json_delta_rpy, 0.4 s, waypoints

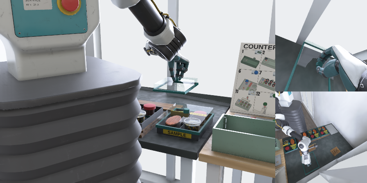R 391 -715 96, 0 0 -100, 25 -97 0, 14, tips 15 33 124, 23 62 125, 6 62 124, -10 41 57, -22 41 52. Base. Camera -667 174 439, 81 -52 -28, -54 -84 -2

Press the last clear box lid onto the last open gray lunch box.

{"arm": {"position": {"x": -8.6, "y": 77.2, "z": 39.0}, "rotation": {"roll": 0.2, "pitch": 0.1, "yaw": 0.1}, "grip": 0.00, "thumb": {"thumb_x": 1.3, "thumb_y": 14.9, "thumb_z": -5.0}, "index": {"index_x": -1.4, "index_y": -8.9, "index_z": -2.9}, "middle": {"middle_x": -0.2, "middle_y": -6.7, "middle_z": -2.9}, "ring": {"ring_x": -0.9, "ring_y": 1.7, "ring_z": -1.5}, "little": {"little_x": -0.2, "little_y": 1.6, "little_z": -0.8}}, "base": {"forward": 0.0, "left": 0.3, "turn_left": 0.0}}
